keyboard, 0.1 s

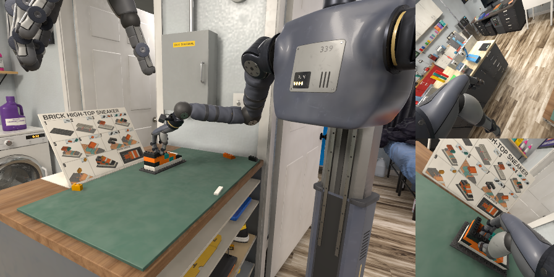R -208 276 1003, -6 100 4, -85 -7 51, 10, tips 14 35 124, 23 59 125, 6 59 125, -10 43 56, -22 41 51. L -125 -27 275, 0 100 0, 84 0 55, 96, tips 15 12 123, 21 -106 124, 4 -106 125, -13 -107 122, -28 -104 102. Base. Camera 371, 0 21 98, 100 -2 0

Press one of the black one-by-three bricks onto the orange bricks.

R> f3 l1 x10
